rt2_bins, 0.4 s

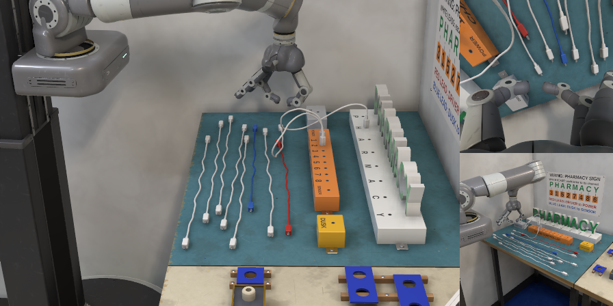R 539 302 883, -1 1 -100, -94 35 2, 21, tips 0 -24 158, 30 125 157, 0 21 160, -30 123 158. Base. Camera 768 -1593 1660, -18 88 -44, 98 18 -3

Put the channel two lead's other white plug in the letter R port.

0 128 128 91 129 135 125 220 128 128 128 128 128 128 128 128 128 128 128 128 128 128 128
